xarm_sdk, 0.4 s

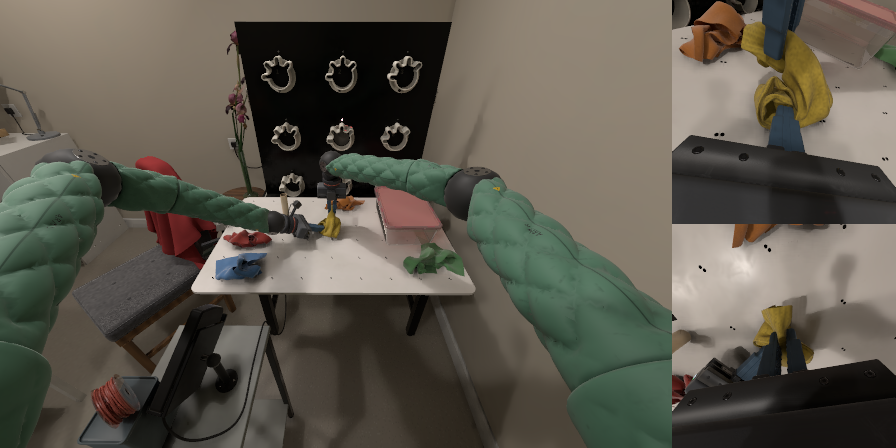R 992 51 77, 0 0 -100, 2 -100 0, 9. L 944 94 22, 41 -81 -42, -89 -45 0, 0. Base. Head 2 36. Camera 155 6 638, 80 3 -60, 4 -100 0
right.set_servo_cartesian([992.1, 51.3, 77.1, -179.9, 0.2, 1.0])
right.set_gripper_position(66)
left.set_servo_cartesian([944.1, 93.7, 21.8, 179.5, -65.0, -62.6])
left.set_gripper_position(0)
base.move(0.0, 0.0, 0.0)
head.move(2.0, 36.1)

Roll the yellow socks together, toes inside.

right.set_servo_cartesian([990.4, 58.5, 77.7, -179.9, 0.2, 5.4])
right.set_gripper_position(62)
left.set_servo_cartesian([944.1, 93.6, 21.5, 179.6, -65.0, -62.7])
left.set_gripper_position(10)
head.move(1.9, 36.0)
